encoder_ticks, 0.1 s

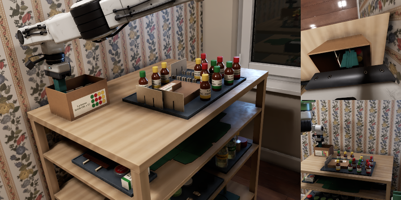R joints -43 75 87 46 -76 -81 85, 939 177 71, 0 2 -100, 100 2 0, 2. Torso joints 449. Base. Camera 50 644 412, 64 -67 -38, -74 -66 -8
1554,2900,3042,2574,1185,1122,3019,2,449,0,0,2048

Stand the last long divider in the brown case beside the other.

1558,2891,3042,2563,1191,1131,3024,0,449,0,0,2048
